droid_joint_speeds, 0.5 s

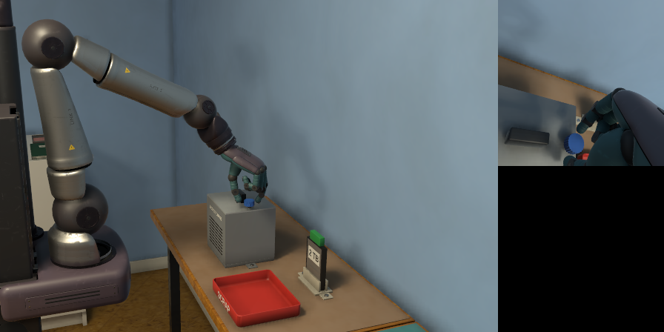R joints -10 -6 -5 123 -30 34 48, 444 -3 1009, -1 1 -100, 93 -38 -1, 18, tips 15 24 124, 15 70 125, 6 44 74, -10 40 66, -21 39 59. Torso joints 610. Camera -39 -1246 1493, 35 89 -29, 93 -36 1

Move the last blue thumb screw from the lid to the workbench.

[-0.10, 0.52, 0.21, -0.54, -0.06, 1.31, 1.83, 0.81, 0.000, 0.000, 0.000, 0.000, 0.000, 0.000, 0.000, 0.000, 0.000, 0.000, 0.000, 0.000, 0.000, 0.000, 0.000, 0.000]
